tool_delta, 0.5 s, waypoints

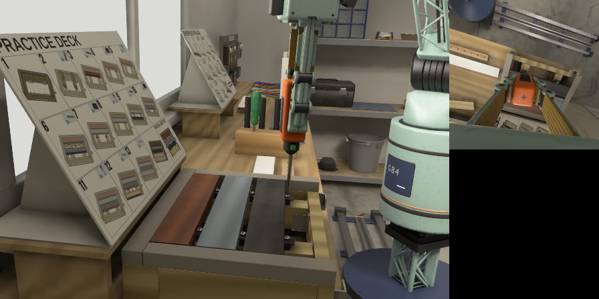R 132 152 755, -2 100 0, 2 0 -100, 41. Base. Camera 388, 1 28 96, 100 -3 0

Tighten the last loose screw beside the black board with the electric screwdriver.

R499499487500500498490 B500500500
